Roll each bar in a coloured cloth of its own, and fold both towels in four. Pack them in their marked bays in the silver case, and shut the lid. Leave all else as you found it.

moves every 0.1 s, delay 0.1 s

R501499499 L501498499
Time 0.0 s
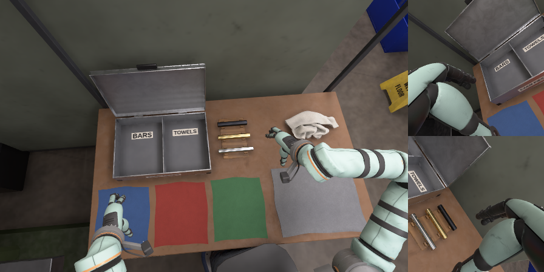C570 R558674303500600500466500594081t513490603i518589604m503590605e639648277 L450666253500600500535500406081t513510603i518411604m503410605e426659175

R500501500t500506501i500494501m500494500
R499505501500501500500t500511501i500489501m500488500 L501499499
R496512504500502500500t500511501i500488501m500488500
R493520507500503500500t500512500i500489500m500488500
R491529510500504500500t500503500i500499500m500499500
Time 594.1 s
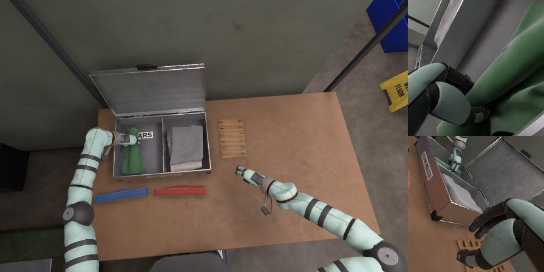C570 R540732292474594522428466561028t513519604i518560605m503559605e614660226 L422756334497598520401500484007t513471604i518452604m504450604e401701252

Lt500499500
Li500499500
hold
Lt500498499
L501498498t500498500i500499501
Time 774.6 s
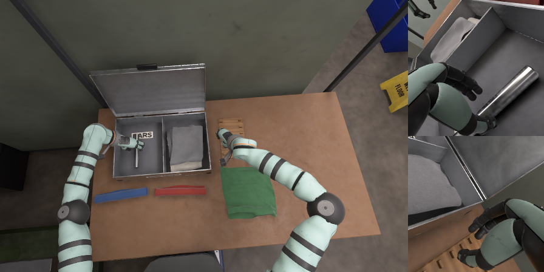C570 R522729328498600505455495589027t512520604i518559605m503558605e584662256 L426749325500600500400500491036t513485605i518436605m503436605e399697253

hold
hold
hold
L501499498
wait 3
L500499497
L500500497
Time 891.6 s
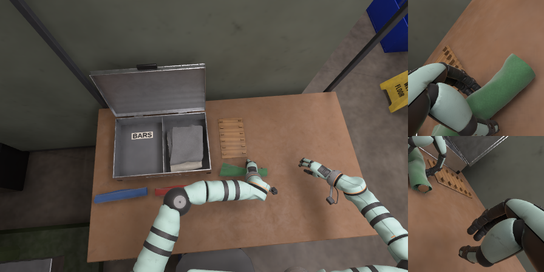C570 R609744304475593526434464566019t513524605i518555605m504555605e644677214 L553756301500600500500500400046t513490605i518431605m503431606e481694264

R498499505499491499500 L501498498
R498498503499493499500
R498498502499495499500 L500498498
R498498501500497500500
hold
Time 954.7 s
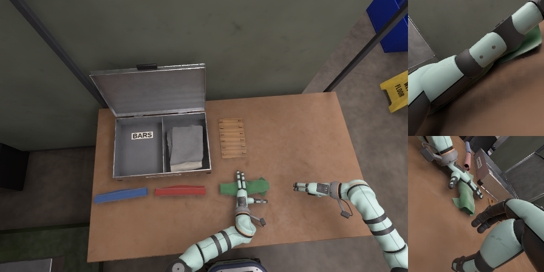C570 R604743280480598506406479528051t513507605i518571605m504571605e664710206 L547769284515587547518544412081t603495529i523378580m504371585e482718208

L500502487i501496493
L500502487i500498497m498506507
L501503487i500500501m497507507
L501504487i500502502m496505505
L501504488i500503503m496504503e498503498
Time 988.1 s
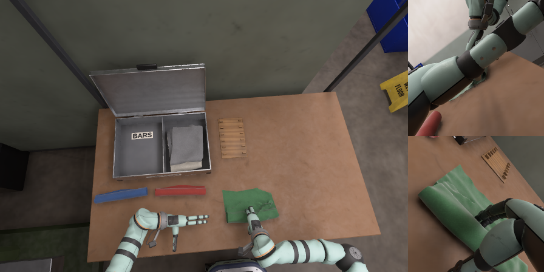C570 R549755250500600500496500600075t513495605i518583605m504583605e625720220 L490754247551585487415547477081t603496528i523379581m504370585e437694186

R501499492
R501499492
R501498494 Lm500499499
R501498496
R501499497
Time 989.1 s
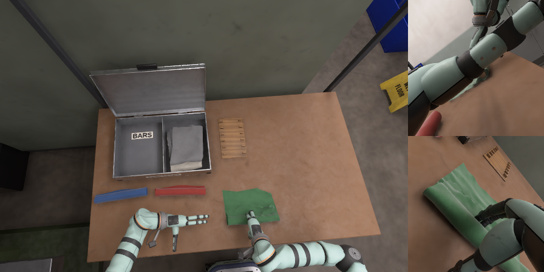C570 R549755246500600500496500600075t513495605i518583605m504583605e625721219 L490754247551585487415547477081t603496528i523379581m504371585e437694186

R501498498
R501498497
R501499495
R501499494
R501498493
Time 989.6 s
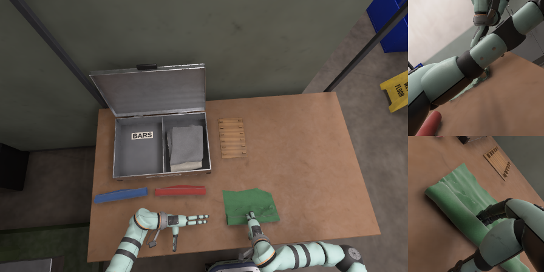C570 R549755245500600500496500600076t513495605i518584605m504583605e625721219 L490754247551585487415547477081t603496528i523379581m504371585e437694186

R502498492
R502497495
R501494498
R500491500
R501489502501501500500
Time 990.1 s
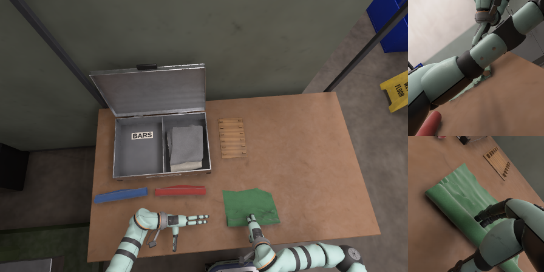C570 R549754243500600500496500600075t513495605i518583605m504583605e625722219 L490754247551585487415547477081t603496528i523379581m504371585e437694186

R501483500505501502500
R501478497509500505500
R502482494510500506500 L501498499
R502489491511500506500
R501494490511501506500
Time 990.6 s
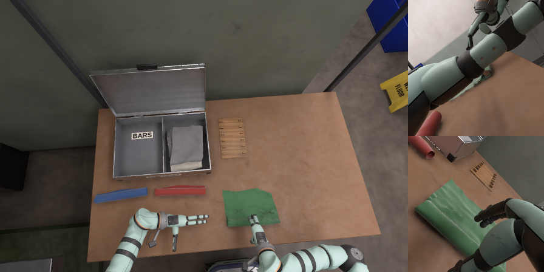C570 R549746243494599511497489599075t513495605i518583605m504583605e626721220 L490754247551585487415547477081t603496528i523379581m504371585e437694186

R500498490511501506500
R500499491510500506500
R501499492508500505500
R501498494506501503500
R501498496504500502500
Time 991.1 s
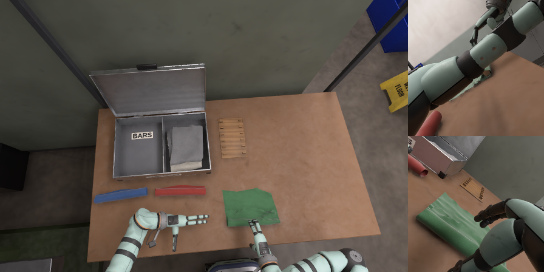C570 R549745238483593531500468595075t513495605i518583605m504583605e629725216 L490754247551585487415547477081t603496528i523379581m504371585e437694186

hold
hold
hold
Rt514488496i501512496m500512499
Rt513480492i502516494m500517496
Rt513482492i503513495m500517496
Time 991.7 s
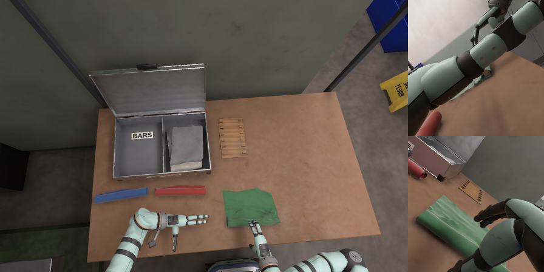C570 R549745238481593533500466594076t513495605i518584605m504583605e629725216 L490754247551585487415547477081t603496528i523379581m504371585e437694186

Rt514489493i502510495m500517494
Rt515496495i502509494m500517492
Rt514498495i501509494m500515492
Rt514497494i501509494m500511494
Rt513499494i501510492m500507496
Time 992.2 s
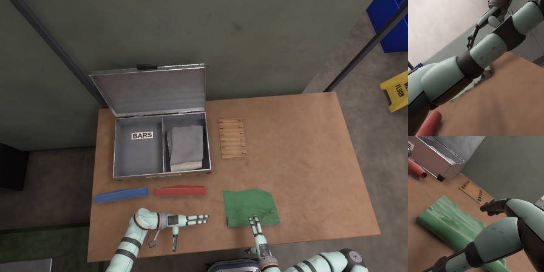C570 R549745238481593533500466594081t539478596i521604596m503613596e629725216 L490754247551585487415547477081t603496528i523379581m504371585e437694186

Rt510499495i501509492m500506497
Rt511499494m500505497
Rt509500496i501506495m500505497
Rt509501495i501506494m500505496
Rt512500492i500505494m500505496
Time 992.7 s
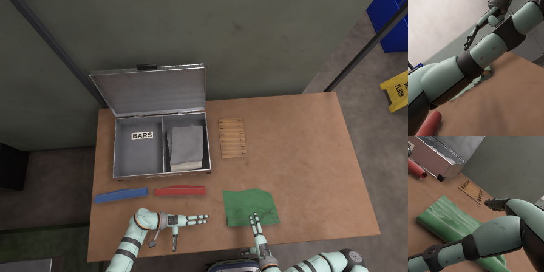C570 R549745238481593533500466594081t556479589i522614589m503623590e629725216 L490754247551585487415547477081t603496528i523379581m504371585e437694186

R501499499t512499490i500504495m500504496
R501500499501501500500t510501492i500503496
R501502500t510501491i501504495
R500503500501500501500t509502492i501504495e502495503
R500504500502500501500t508502493
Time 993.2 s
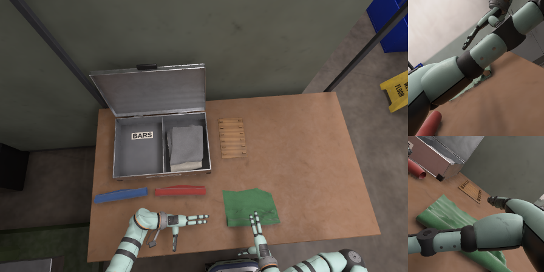C570 R549745238482592534501466594081t571480579i522618584m503629586e629726216 L490754247551585487415547477081t603496528i523379581m504371585e437694186

R501505501502500501500t508503492
R501505501502500501500t508503491
R500505500502500501500t508503490
R501505501502501501500t507503492
R501506501502501501500t506503492
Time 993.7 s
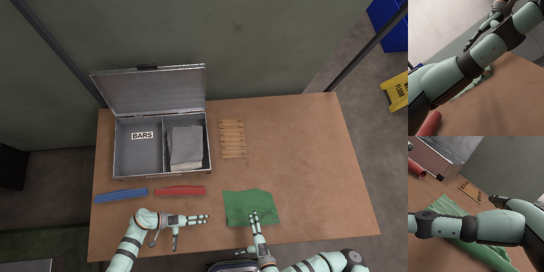C570 R548749239480591537502462593081t585485566i523621582m503629585e630725216 L490754247551585487415547477081t603496528i523379581m504371585e437694186

R500506501502500501500t506503491
R500505501502500501500t506503488
R501505500502500501500t506504487i500501498
R501505500502501502500t506504488
R501505501t504504491
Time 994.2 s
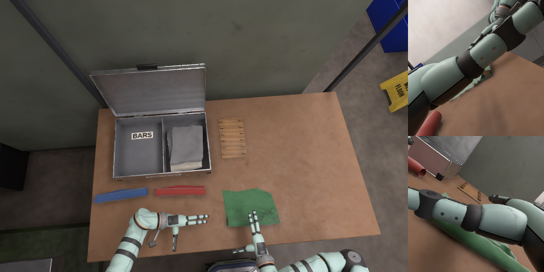C570 R548753240479589541503459591081t595492551i523621581m503629585e630726215 L490754247551585487415547477081t603496528i523379581m504371585e437694186

R500505501502500501500t503504492i500502497e500497502
R500504501t503503489e499496502
R501504500501500501500t503503491e500498501
R501502500501500501500t502503492
Rt502503491
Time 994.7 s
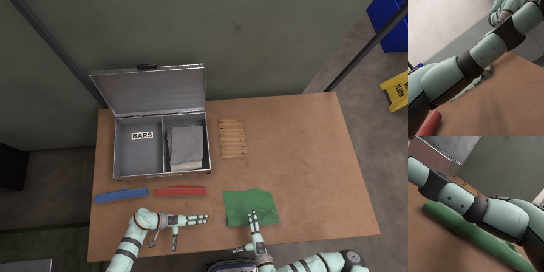C570 R548756241477587544505456590081t601500537i523620582m503629585e630726215 L490754247551585487415547477081t603496528i523379581m504371585e437694186

R501499499
hold
hold
R501500499
R501503499
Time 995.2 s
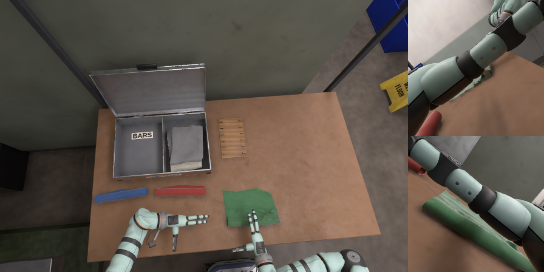C570 R548757241477587544505456590081t603506530i523620582m503629585e630726215 L490754247551585487415547477081t603496528i523379581m504371585e437694186

R501506499
R501509499
R501512499
R501514499e498501500
R501514499e497501500
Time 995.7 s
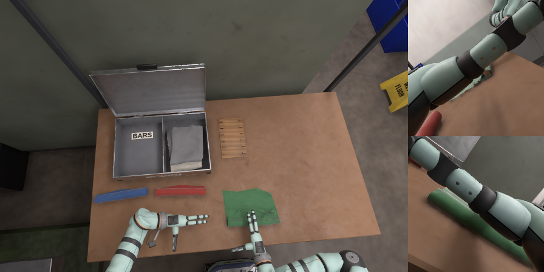C570 R548761241477587544505456590081t603505529i523620582m503629585e630727214 L490754247551585487415547477081t603496528i523379581m504371585e437694186

R501512499e498502499
R501510499e499503497
R501506499e500505496
R501504498e500507495
R501504496e501508494
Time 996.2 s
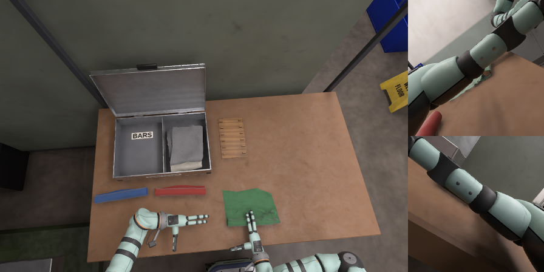C570 R548768241477587544505455589081t603505529i523622580m503629585e630729213 L490753247551585487415547477081t603496528i523379581m504371585e437694186

R502503492i499502497e500507494
R502502489i499503496e500506494
R502501488i498504494e500506494
R502500488i499500499m500498503e500506495
R501499487i500497504e499506495
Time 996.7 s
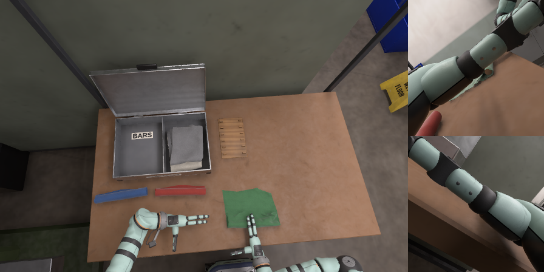C570 R548769237477587545505455589081t603504529i523625575m504631583e630733210 L490754247551585487415547477081t603496528i523379581m504371585e437694186

R501499488i500494507m499495507e499506495
R501499489m499495507e499505495
R501500490m498492510e499504496
R501501493m497490511e499502497
R501501496m497493509e500501499
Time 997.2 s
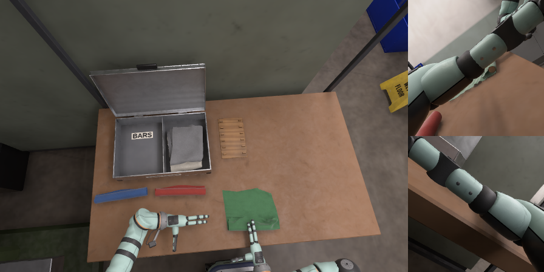C570 R548768232477586545505455589081t603504529i522620581m504632582e630736207 L490753247551585487415547477081t603496528i523379581m504371585e437694186

Rm496494507
Rm497494506
Rm497495505
Rm497495506
Rm498492508
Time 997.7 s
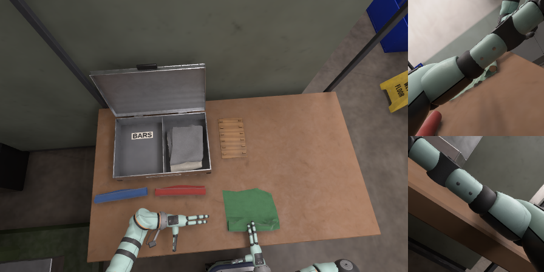C570 R548768231478586545505455589081t603504529i522620581m503630584e630737206 L490754247551585487415547477081t603496528i523379581m504371585e437694186

Rm498491509
Rm499490511
R501502501m499489511
R501502504
R501502506m500489511
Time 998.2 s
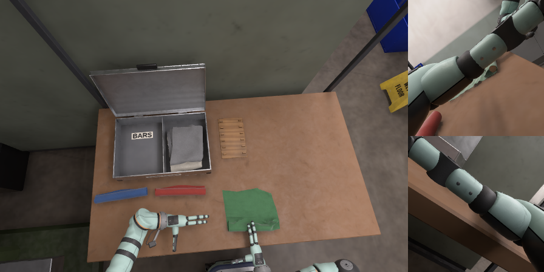C570 R548768231477586545505454589081t603504529i522620581m503629585e630736207 L490754247551585487415547477081t603496528i523379581m504371585e437694186

R501503508
R501504510m500492509
R500504510m499494507
R500503510m498494506e499492508
R500504510m497494506e499491508
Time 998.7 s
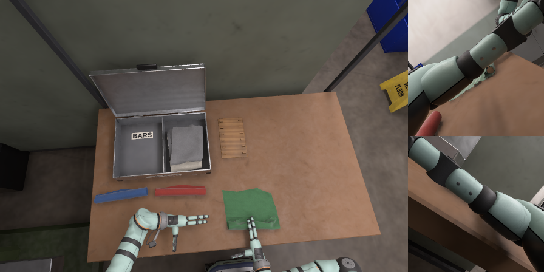C570 R548768236478586546505454589081t603504528i522620581m505629585e630734209 L490754247551585487415547477081t603496528i523379581m504371585e437694186

R500506511m497499501e499492507
R500506511m497504495e499493506 L501499500499500500500
R500506511m497505493e499494505
R500504511m497505493e499494505
R501502510m499503495e499493506
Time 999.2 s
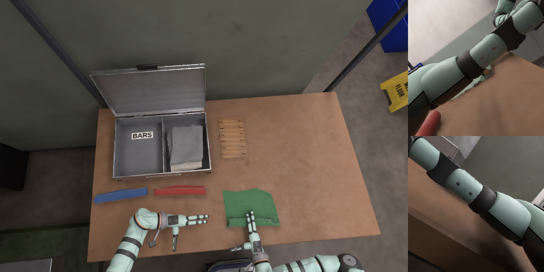C570 R548769242478586545505454589081t603504528i522620581m503634579e630730212 L490754247551585487415547476081t603496528i523379581m504371585e437694187

R501502509m500499501e499494505
R501502508m502496506e499495504
R501501506m503490514e499496503
R501501503m504488515e500497502
R501501501m503487515e500498501
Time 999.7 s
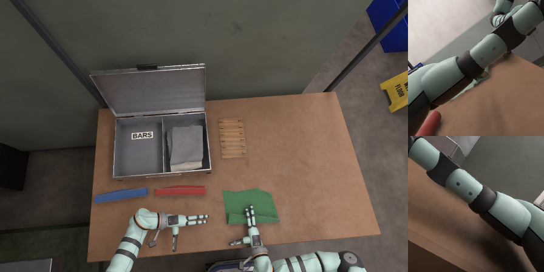C570 R548769247478587545505455589081t603504528i522620581m504634578e629728214 L490754247551585487415547476081t603496528i523379581m504371585e437694187

Rm501487513e499499500
Rm498490511
Rm495494507
Rm492499501
Rm491503496
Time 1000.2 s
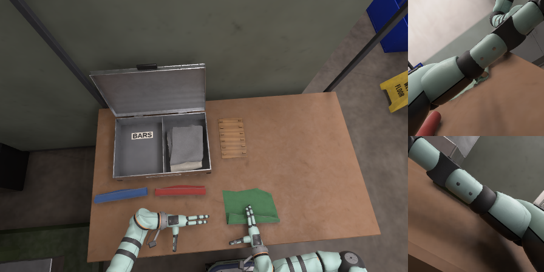C570 R548768247478586545505455589081t603504528i522620581m505625591e630727214 L490753246551585487415547477081t603496528i523379581m504371585e437694187

Rm493506492
Rm497507490
Rm503505494
Rm508500500
Rm511493509
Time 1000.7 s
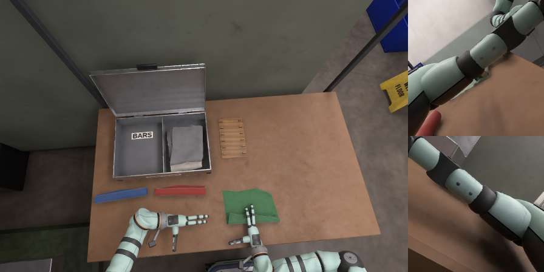C570 R547769247478587545504455589081t603504528i522620581m499634578e629727214 L490754247551585487415547476081t603496528i523379581m504371585e437694187

Rm511487515
Rm507487514
Rm500488512
Ri500500501m491490510
Rm487495506
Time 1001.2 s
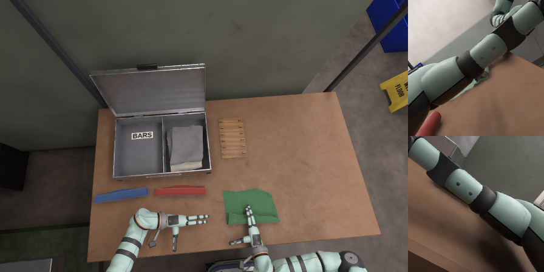C570 R548769247477586545505455589081t603504528i522620581m512625589e630727214 L490753247551585487415547477081t603496528i523379581m504371585e437694187

Rm487499502
Rm486502497
Rm489505493
Rm495506491
Rm505506493
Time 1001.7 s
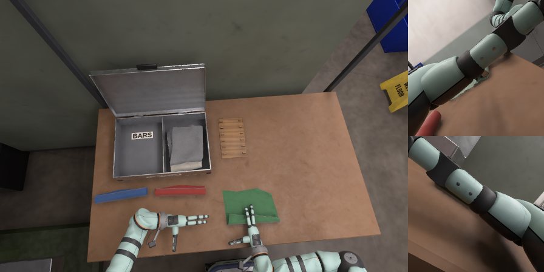C570 R547768247478587545504455589081t603504528i522620582m495629585e629727214 L490754246551585487415547476081t603496528i523379581m504371585e437694187

Rm514502498
Rm514502498
Rm514498502
Rm510495505
Rm502494508
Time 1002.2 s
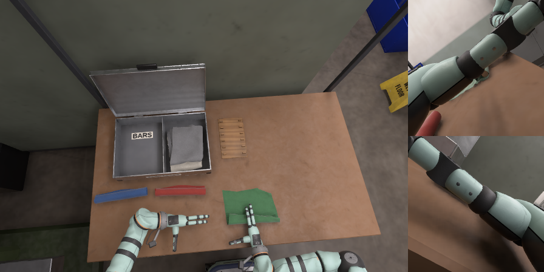C570 R548769247478587545505455589081t603504528i522620581m510636576e629727214 L490754247551585487415547477081t603496528i523379581m504371585e437694187

Rm492493510
Rm486495507
Rm486499502
Rm486502496
Rm487504492
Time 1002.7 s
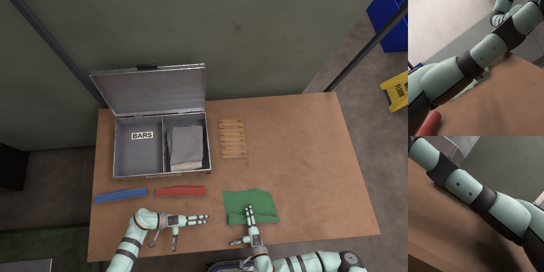C570 R547768247478586545505455589081t603504528i522620582m506630585e629727214 L490753246551585487415547477081t603496528i523379581m504371585e437694187

Rm491504492
Rm499504493
Rm510502497
Rm514498504
Rm514494509
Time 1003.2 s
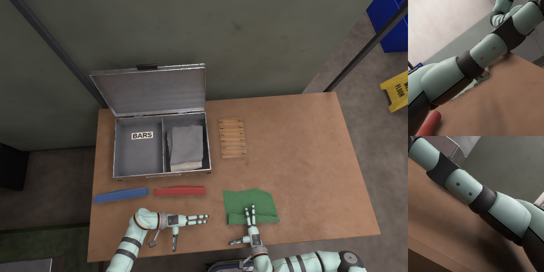C570 R547769247478587545504455589081t603504528i522620582m497637573e629727214 L490754247551585487415547476081t603496528i523379581m504371585e437694187

Rm514491511
Rm508491511
Rm499494507
Rm489499502
Rm486502498
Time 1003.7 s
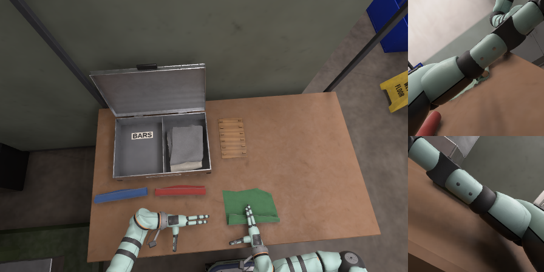C570 R548768247477586545505455589081t603504528i523620582m513630584e630727214 L490753247551585487415547477081t603496528i523379581m504371585e437694187

R501504500m486505493
R501504502m486504492
R501503506m489503493
R502502508m495500498
R502502510m505499502
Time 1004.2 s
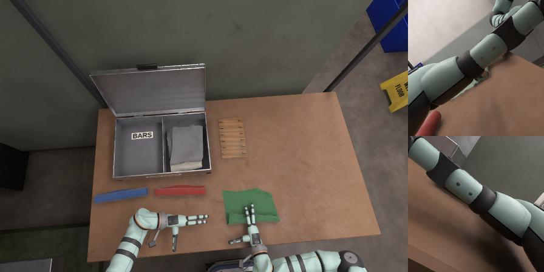C570 R547769249478587545504455589081t603503528i522620582m495636575e629727215 L490754247551585487415547476081t603496528i523379581m504371585e437694187

R501502511m514495508
R500502512m514494510e497493506
R500502512m514494508e497493506
R500502511m511497503e497494504
R500501511m504499500e497494504
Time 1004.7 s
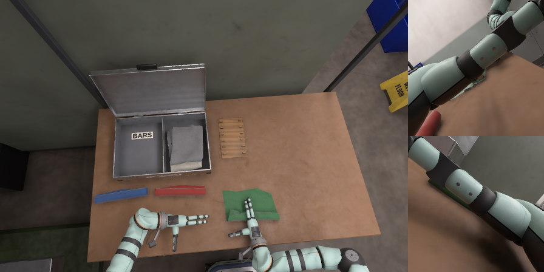C570 R547769255478587544505455589081t603503528i522620582m509630584e629724217 L490754247551585487415547476081t603496528i523379581m504371585e437694187

R501501510m494503496e497495504
R501501509m491503497e498496503
R501501506m492503497e498498502
R501502504m496501498e498499501
Rm498499501e498500500
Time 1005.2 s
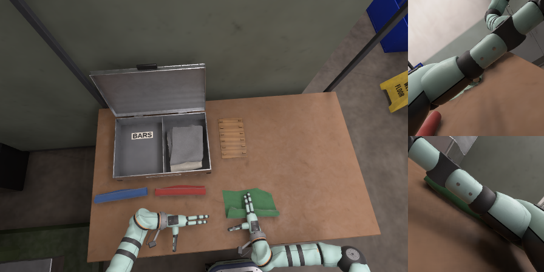C570 R547769260478587544505455589081t603503528i522620582m505631584e628721219 L490753246551585487415547477081t603496528i523379581m504371585e437694187

Rm499498502
hold
hold
hold
hold
